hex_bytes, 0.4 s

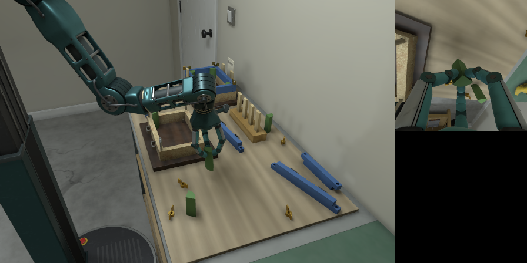R 28 585 747, 11 98 -18, 14 -19 -97, 17, tips 0 -15 151, 15 8 151, -16 9 152. Base. Camera 709, -1 56 83, 100 2 0

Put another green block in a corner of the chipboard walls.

80380A7D0800800800E1A800800800800800800800800800800800800
